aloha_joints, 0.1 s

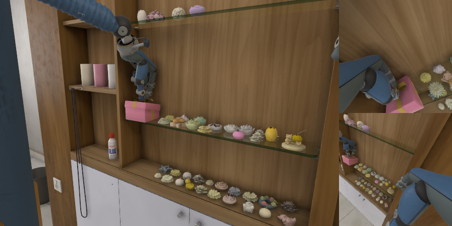R joints 141 58 43 113 104 41 -143, 648 -272 531, -7 25 -97, 97 26 0, 154, tips 26 -17 196, 37 167 198, 7 168 200, -22 168 194. L joints 111 39 48 71 84 43 -133, 892 457 356, -2 9 -100, -99 -15 1, 0, tips 25 -66 197, 28 -103 199, 11 -72 101, -18 -69 90. Torso joints 422. Camera 116 -226 509, 80 56 -22, 57 -82 0
[1.930, 0.689, 0.846, 1.247, 1.460, 0.755, -2.328, 0.00, 0.025, -0.066, 0.197, 0.028, -0.103, 0.199, 0.011, -0.072, 0.101, -0.018, -0.069, 0.090, 2.468, 1.016, 0.758, 1.977, 1.814, 0.724, -2.495, 1.00, 0.026, -0.017, 0.196, 0.037, 0.167, 0.198, 0.007, 0.168, 0.200, -0.022, 0.168, 0.194, 0.422]

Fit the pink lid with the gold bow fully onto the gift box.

[1.931, 0.692, 0.841, 1.257, 1.440, 0.743, -2.307, 0.00, 0.026, -0.072, 0.195, 0.030, -0.096, 0.198, 0.011, -0.072, 0.101, -0.018, -0.069, 0.090, 2.467, 1.016, 0.758, 1.976, 1.814, 0.724, -2.496, 1.00, 0.026, -0.017, 0.196, 0.037, 0.167, 0.199, 0.007, 0.168, 0.200, -0.022, 0.168, 0.194, 0.422]
